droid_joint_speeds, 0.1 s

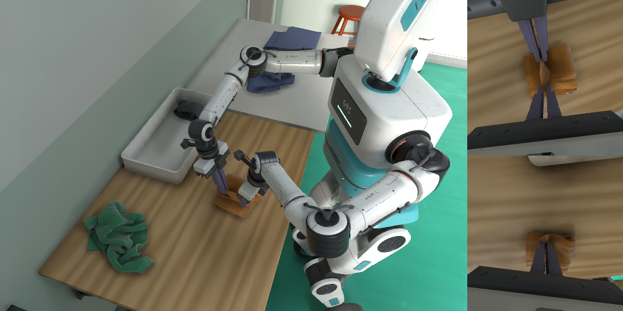R joints 93 12 -115 65 -60 75 89, 487 -52 822, -26 11 -96, -68 -73 10, 5. L joints 87 27 -104 108 -103 62 -139, 423 13 822, 12 -25 -96, -70 -71 10, 9. Torso joints 339. Base. Camera 623 746 1788, -15 -70 -70, -98 18 3

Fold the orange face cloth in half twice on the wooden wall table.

[-0.13, -0.19, 0.00, -0.33, 0.02, 0.07, -0.11, 1.00, -0.07, 0.04, -0.04, -0.10, -0.02, -0.08, -0.12, 0.94, 0.001, 0.000, 0.000, 0.00]
